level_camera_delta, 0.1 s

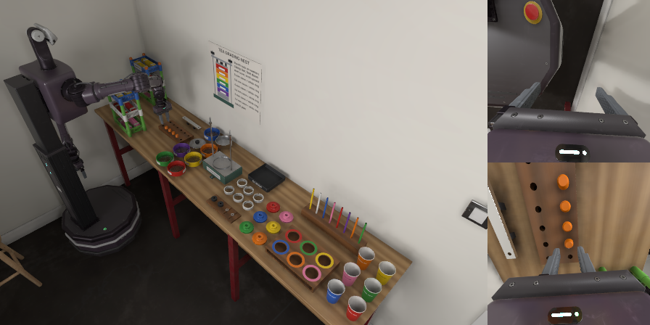R -520 1235 1821, 0 100 0, -73 0 -68, 34. L -1229 1708 1828, 0 100 0, -78 0 63, 110. Base. Camera 2101, 0 66 75, 100 0 0

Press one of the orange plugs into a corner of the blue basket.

R500533501500500500500 L500500500500500500500 B500500500
